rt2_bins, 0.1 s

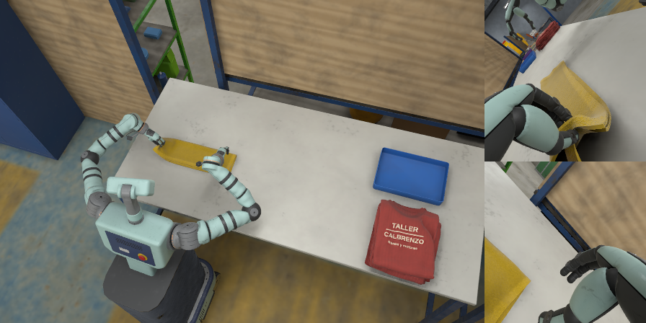R 539 -219 1031, 17 0 -99, 99 1 17, 52, tips 13 7 104, 18 71 105, 3 72 105. L 573 188 915, 0 -16 -99, 0 99 -16, 4, tips 12 -33 103, 18 -49 105, 4 -50 104. Base. Camera -403 -859 2877, 44 25 -86, 35 -93 -9

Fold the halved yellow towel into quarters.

0 128 128 128 128 128 128 89 128 128 128 128 128 128 128 128 128 128 124 136 132 129 128 255 128 128 128 128 128 128 128 128 128 128 128 128
